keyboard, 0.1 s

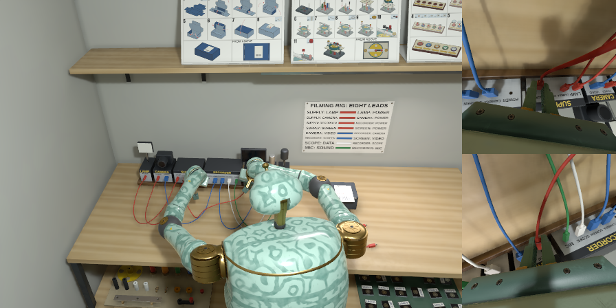R 29 1201 1482, -17 85 50, -96 -25 11, 11. L -224 1197 1511, -12 71 69, -96 -27 11, 11. Base. Camera 1262, -3 57 82, 100 4 0

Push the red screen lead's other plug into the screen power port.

R> d1 f1 w4 x11 L> d1 r1 w5 x11
